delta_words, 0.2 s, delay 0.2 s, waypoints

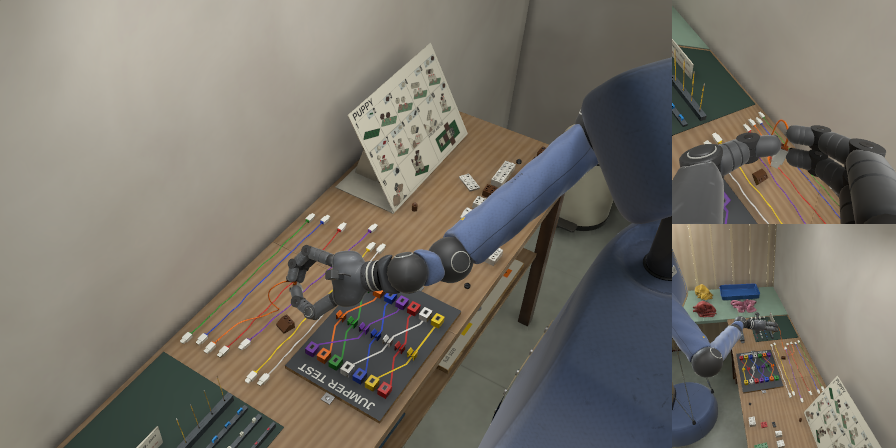R -100 1213 1080, -86 43 28, 1 -53 85, 6, tips 0 -15 159, 15 12 160, -15 14 162. Base. Camera 1445, -1 69 72, 100 1 0

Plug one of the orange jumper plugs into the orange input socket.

R right 43 down 75 near 25 tipnear 5 cw 3 tipleft 14 close 6t500503498i500499500m500494498 B500501500
